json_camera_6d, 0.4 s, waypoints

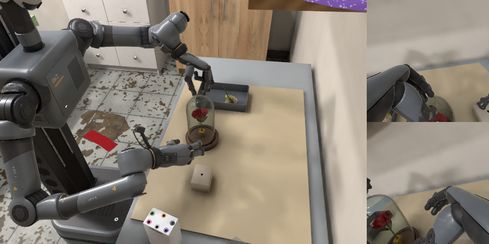R 16 72 967, 33 -19 92, 94 12 -32, 60, tips 17 8 123, 27 85 124, 6 85 124, -13 41 66. L 57 -106 994, 8 95 29, -100 7 6, 16, tips 17 -27 124, 25 -60 125, 6 -60 125, -13 -38 59. Base. Camera 869, -8 -72 -69
{"right": {"position": [0.016, 0.072, 0.967], "rotation": [0.045, -0.974, -0.220, 0.942, 0.115, -0.316], "gripper": 0.060, "thumb": [0.017, 0.008, 0.123], "index": [0.027, 0.085, 0.124], "middle": [0.006, 0.085, 0.124], "ring": [-0.013, 0.041, 0.066]}, "left": {"position": [0.057, -0.106, 0.994], "rotation": [-0.033, 0.294, -0.955, -0.996, 0.070, 0.056], "gripper": 0.016, "thumb": [0.017, -0.027, 0.124], "index": [0.025, -0.060, 0.125], "middle": [0.006, -0.060, 0.125], "ring": [-0.013, -0.038, 0.059]}, "base": [0.000, 0.000, 0.000]}

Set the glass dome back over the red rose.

{"right": {"position": [0.015, 0.072, 0.967], "rotation": [0.045, -0.975, -0.220, 0.942, 0.115, -0.316], "gripper": 0.060, "thumb": [0.017, 0.008, 0.123], "index": [0.027, 0.085, 0.124], "middle": [0.006, 0.085, 0.125], "ring": [-0.013, 0.041, 0.066]}, "left": {"position": [0.058, -0.108, 0.994], "rotation": [-0.033, 0.293, -0.955, -0.996, 0.069, 0.056], "gripper": 0.001, "thumb": [0.020, -0.053, 0.114], "index": [0.024, -0.048, 0.120], "middle": [0.006, -0.048, 0.119], "ring": [-0.013, -0.038, 0.059]}, "base": [0.000, 0.000, 0.000]}
